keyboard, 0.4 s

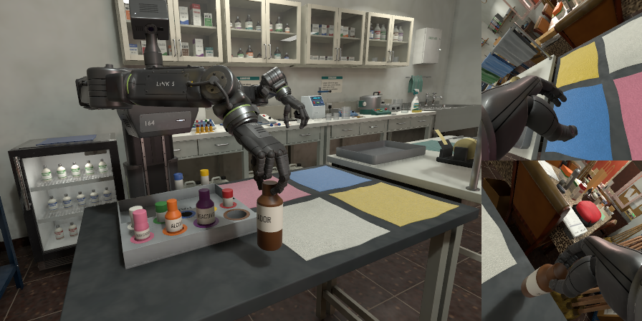R 46 161 462, 0 100 -1, 72 -1 -69, 20, tips 13 22 104, 20 56 105, 5 55 105, -9 36 47, -18 35 43. L 200 116 1014, 0 100 0, -84 0 55, 42, tips 12 -12 104, 20 -67 105, 5 -67 105, -9 -33 56, -18 -33 50. Base. Camera 327, -1 23 97, 100 4 0

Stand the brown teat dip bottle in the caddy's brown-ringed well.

R> a18 r6 w43 x15 L> x1
